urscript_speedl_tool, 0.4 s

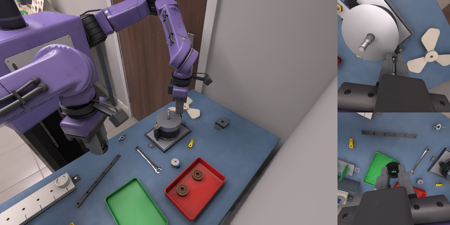R -170 357 262, 0 100 1, 20 -1 98, 20. L 48 444 499, 0 100 0, 16 0 99, 9. Base. Camera 544, 1 68 73, 100 -1 0

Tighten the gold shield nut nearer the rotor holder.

speedl(in_tool([0.000, 0.000, 0.000, 0.00, 0.00, 0.00]), a=5) # right
rq_move(255) # right
speedl(in_tool([0.000, -0.001, 0.000, -0.01, 0.00, 1.53]), a=5) # left
rq_move(255) # left
set_base([0.000, 0.000, 0.000])
